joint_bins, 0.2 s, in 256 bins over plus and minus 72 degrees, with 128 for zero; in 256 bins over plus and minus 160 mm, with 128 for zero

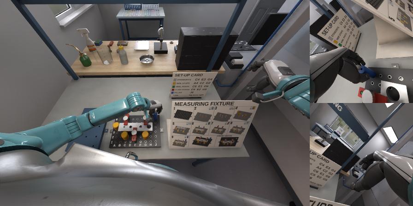R joints 43 63 -39 134 17 -69 62, 502 -269 384, 56 0 -83, 83 0 56, 65, tips 15 6 125, 24 87 125, 7 87 126. L joints 28 32 -52 107 27 -62 22, 425 99 92, 0 0 -100, -83 56 0, 29, tips 15 -25 125, 24 -69 125, 7 -69 125. Torso joints 471. Base. Head 14 53. Camera 97 18 659, 58 15 -80, 25 -97 0

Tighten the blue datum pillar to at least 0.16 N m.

128 128 128 128 128 128 128 175 128 128 128 128 128 128 128 128 128 128 128 128 128 129 128 127 50 128 126 128 128 130 128 128 130 128 128 128 128 128 128 128
